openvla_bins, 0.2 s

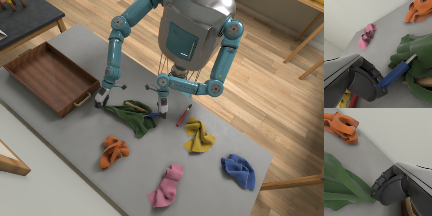R -355 -12 1060, -20 56 80, -57 60 -56, 0, tips 16 43 122, 21 56 124, 5 57 124. L -9 34 1064, -12 46 88, -22 -87 43, 13, tips 15 -31 124, 21 -58 125, 4 -59 125. Base. Camera 1792, 12 -47 -87

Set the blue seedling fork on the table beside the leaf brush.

128 128 128 128 128 128 1 128 128 128 128 128 128 128 128 128 131 126 126 135 128 131 1 128 128 128 128 128 128 128 128 128 128 128 128
